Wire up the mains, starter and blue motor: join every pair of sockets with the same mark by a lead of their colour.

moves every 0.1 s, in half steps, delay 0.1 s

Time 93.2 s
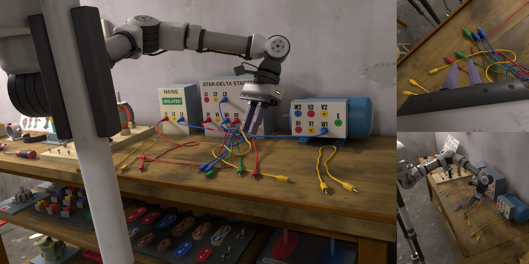C515 R525564459459586471443500582024e462492485

R503536456500434498500e457516521
R503536456500438498500
R500536461500446500500
R499532467500454500500
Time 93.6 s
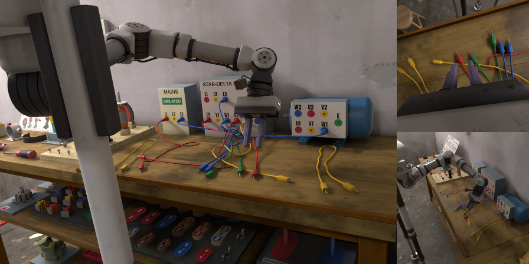C515 R526572448478587455410500544024e452496489

R499524478500468500500
R500510490500484500500
hold
hold
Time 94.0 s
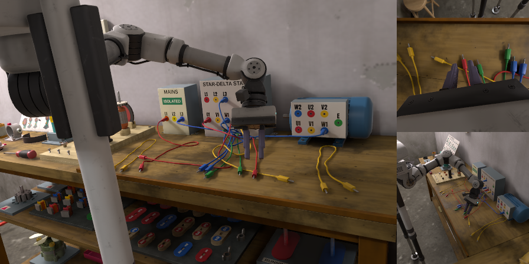C515 R526576444487587452403500526024e450496490

R500500500
R498510500500502500496
R494526499
R492536500
R494538501
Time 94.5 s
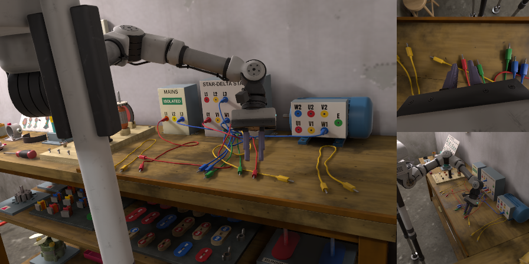C515 R525578444487586452404500526024e450497490

R498530500
R500522500
R500514500
hold
